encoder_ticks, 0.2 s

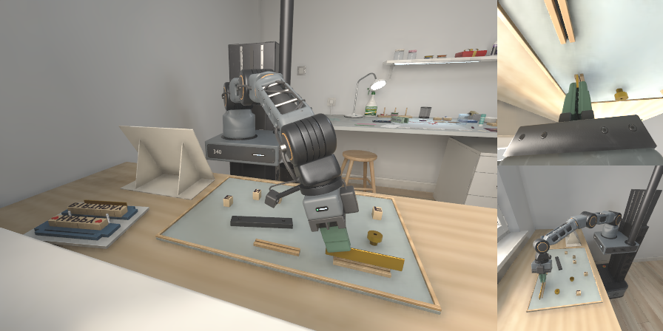R joints -31 76 33 18 58 115, 622 395 48, 7 34 -94, -100 4 -6, 2. Torso joints 458. Base. Camera 996 361 312, -89 -31 -33, -32 95 -1
1695,2916,2425,2249,2708,3358,2,458,0,0,2048

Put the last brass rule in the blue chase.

1719,2879,2440,2264,2762,3264,0,458,0,0,2048
